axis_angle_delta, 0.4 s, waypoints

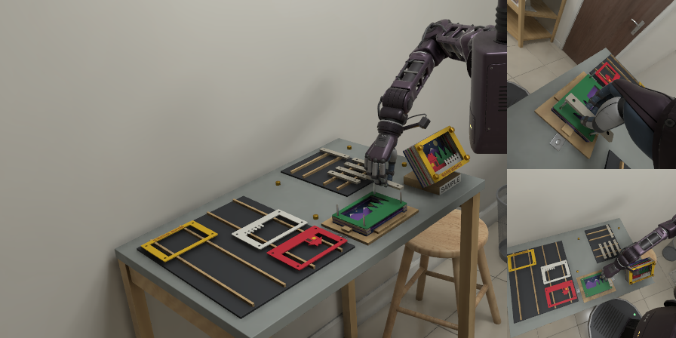R 312 -138 80, -5 2 -100, 47 89 -1, 12, tips 13 28 105, 18 53 105, 3 52 105, -10 50 102, -24 48 92. Base. Camera 201 1357 834, 26 -87 -42, -96 -24 -11

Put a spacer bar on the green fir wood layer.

position: -0.4 0.5 -0.3; rotation: 0.66 0.57 -0.49 0.2; gripper: 0.0; thumb: 0.0 1.1 -0.4; index: 0.0 -0.7 -0.2; middle: 0.0 -0.3 -0.1; ring: -0.1 -0.1 0.0; little: 0.0 0.1 0.0
base: 0.0 0.0 0.0
